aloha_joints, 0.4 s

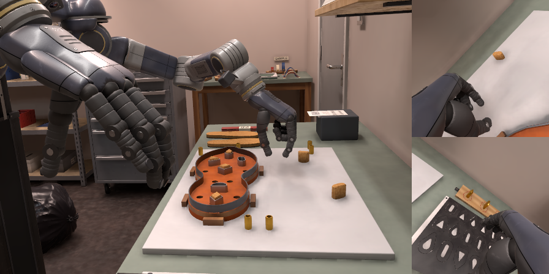R joints 85 69 -48 102 71 -97 2, 419 -443 215, 0 0 -100, 100 0 0, 96, tips 15 -12 123, 21 106 124, 4 106 125, -13 107 122, -28 104 102. L joints 34 70 -81 92 45 -72 46, 567 89 73, -1 -2 -100, -98 19 1, 12, tips 15 -28 125, 15 -66 125, 6 -44 74, -10 -40 66, -21 -39 60. Torso joints 573. Base. Camera 593 -780 331, -20 95 -24, 98 20 -6
[0.588, 1.222, -1.409, 1.598, 0.790, -1.257, 0.804, 0.12, 0.015, -0.028, 0.125, 0.015, -0.066, 0.125, 0.006, -0.044, 0.074, -0.010, -0.040, 0.066, -0.021, -0.039, 0.060, 1.482, 1.204, -0.838, 1.789, 1.244, -1.684, 0.033, 1.00, 0.015, -0.012, 0.123, 0.021, 0.106, 0.124, 0.004, 0.106, 0.125, -0.013, 0.107, 0.122, -0.028, 0.104, 0.102, 0.573, 0.000, 0.000, 0.000]

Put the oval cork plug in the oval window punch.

[0.274, 1.300, -1.289, 1.032, 1.192, -1.018, 0.013, 0.12, 0.016, -0.027, 0.124, 0.016, -0.066, 0.125, 0.006, -0.044, 0.074, -0.010, -0.040, 0.066, -0.021, -0.039, 0.059, 1.484, 1.202, -0.838, 1.791, 1.244, -1.684, 0.032, 1.00, 0.015, -0.012, 0.123, 0.021, 0.106, 0.124, 0.004, 0.106, 0.125, -0.013, 0.107, 0.122, -0.028, 0.104, 0.102, 0.573, 0.000, 0.000, 0.000]
